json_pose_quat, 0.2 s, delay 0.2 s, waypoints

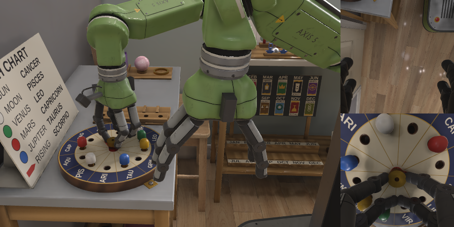R 592 21 47, 0 0 -100, 63 -77 0, 20, tips 18 -18 146, 18 18 146, -18 6 141, -18 -5 140. L 453 312 171, 5 -6 -100, -100 2 -6, 126, tips 18 74 147, 18 -74 147, -18 -74 147, -18 74 147. Camera 563 709 474, -12 -87 -47, -99 13 0
{"right": {"position": [0.592, 0.021, 0.047], "rotation": [0.000, 0.941, 0.337, -0.003], "gripper": 0.020, "thumb": [0.018, -0.018, 0.146], "index": [0.018, 0.018, 0.146], "middle": [-0.018, 0.006, 0.141], "ring": [-0.018, -0.005, 0.140]}, "left": {"position": [0.453, 0.312, 0.171], "rotation": [0.003, 0.699, -0.713, 0.042], "gripper": 0.126, "thumb": [0.018, 0.074, 0.147], "index": [0.018, -0.074, 0.147], "middle": [-0.018, -0.074, 0.147], "ring": [-0.018, 0.074, 0.147]}}

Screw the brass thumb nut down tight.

{"right": {"position": [0.588, 0.034, 0.048], "rotation": [0.001, 1.000, -0.029, 0.000], "gripper": 0.005, "thumb": [0.018, -0.012, 0.144], "index": [0.018, 0.008, 0.143], "middle": [-0.018, 0.009, 0.143], "ring": [-0.018, -0.010, 0.144]}, "left": {"position": [0.453, 0.311, 0.172]}}
